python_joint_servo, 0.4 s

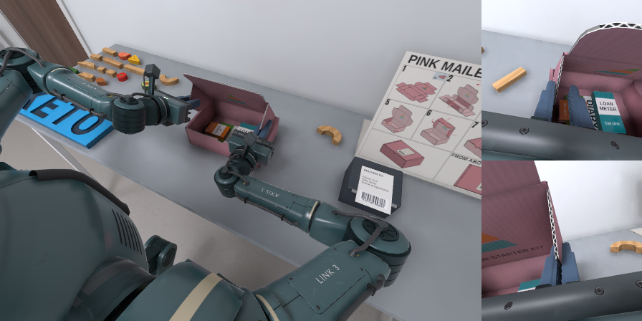R joints 69 36 -100 116 -29 -86 101, 547 -107 875, 100 -1 4, -1 -100 2, 3. L joints 90 40 -97 131 20 -87 92, 502 108 911, 90 -3 -43, -5 -100 -4, 20. Torso joints 259. Base. Camera 114 -257 1303, 53 29 -80, 46 -89 -1
right.servo_j([1.204, 0.620, -1.747, 2.027, -0.500, -1.502, 1.759])
right.gripper.move(0.003)
left.servo_j([1.564, 0.699, -1.694, 2.283, 0.356, -1.515, 1.604])
left.gripper.move(0.020)
torso.move(0.259)
base.move(0.000, 0.000, 0.000)

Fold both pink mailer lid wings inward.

right.servo_j([1.205, 0.612, -1.749, 2.016, -0.498, -1.517, 1.743])
right.gripper.move(0.000)
left.servo_j([1.919, 0.581, -1.515, 2.124, 1.161, -1.575, 0.794])
left.gripper.move(0.002)
